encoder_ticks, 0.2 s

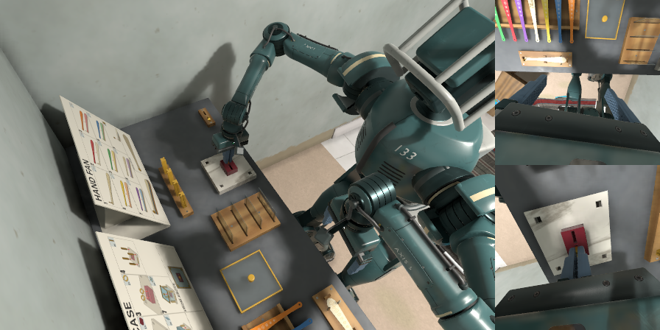R joints 84 65 -102 112 -103 69 -52, 428 -294 837, 12 3 -99, 97 20 12, 4. L joints 115 52 -87 130 116 -97 80, 307 172 1070, 0 0 -100, 0 -100 0, 110. Torso joints 369. Base. Camera 622 386 1768, -22 -55 -81, -95 32 4
3003,2789,889,3322,871,2837,1458,4,3359,2640,1053,3523,3373,944,2955,110,369,0,0,2048

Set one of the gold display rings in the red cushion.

3007,2739,892,3254,939,2898,1423,0,3359,2640,1054,3523,3373,944,2955,110,369,0,0,2048
